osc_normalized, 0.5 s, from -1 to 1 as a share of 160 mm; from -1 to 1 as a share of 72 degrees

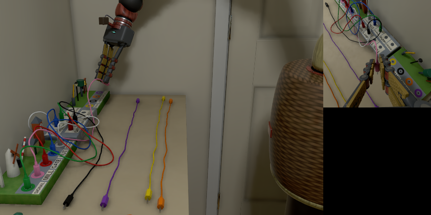R 739 -83 138, 24 47 -85, 89 -45 0, 13. Base. Camera 343 902 433, 19 -91 -36, -98 -20 -1

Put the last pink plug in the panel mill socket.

[-0.056, 0.331, 0.130, 0.263, -0.211, -0.274, 1.00, 0.000, 0.000, 0.000]
